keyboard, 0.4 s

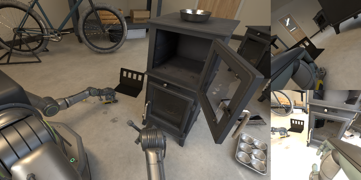R 50 625 461, -34 91 25, 58 0 81, 19, tips 20 30 128, 20 82 130, 7 52 88, -12 47 79, -26 46 71. L -174 882 1053, 29 93 23, -72 38 -58, 0, tips 25 -53 96, 20 -57 148, 7 -52 89, -12 -48 79, -27 -46 71. Camera 921, 2 59 81, 100 -3 0

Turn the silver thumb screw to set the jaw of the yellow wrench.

R> x1 L> f13 w1
